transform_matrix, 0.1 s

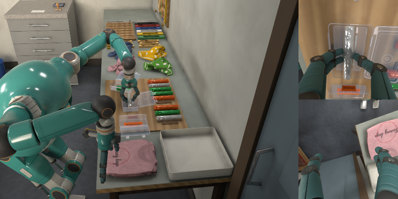R 475 -380 221, 0 0 -100, 0 100 0, 126, tips 0 -75 146, 12 74 147, -12 74 147. L 413 281 48, -1 2 -100, 97 24 0, 22, tips 0 20 145, 12 -19 146, -12 -19 146. Base. Camera 695 -1035 933, -10 83 -55, 99 14 2
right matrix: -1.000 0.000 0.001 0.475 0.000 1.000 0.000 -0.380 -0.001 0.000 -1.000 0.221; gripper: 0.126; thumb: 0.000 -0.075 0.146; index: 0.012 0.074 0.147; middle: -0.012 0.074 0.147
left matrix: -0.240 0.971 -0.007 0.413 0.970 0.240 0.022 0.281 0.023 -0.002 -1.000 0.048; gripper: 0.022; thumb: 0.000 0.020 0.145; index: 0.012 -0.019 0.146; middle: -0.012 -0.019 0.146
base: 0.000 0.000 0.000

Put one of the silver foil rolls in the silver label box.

left matrix: -0.240 0.971 -0.002 0.412 0.971 0.240 -0.005 0.283 -0.004 -0.003 -1.000 0.042; gripper: 0.007; thumb: 0.000 0.018 0.145; index: 0.012 -0.018 0.146; middle: -0.012 -0.018 0.146
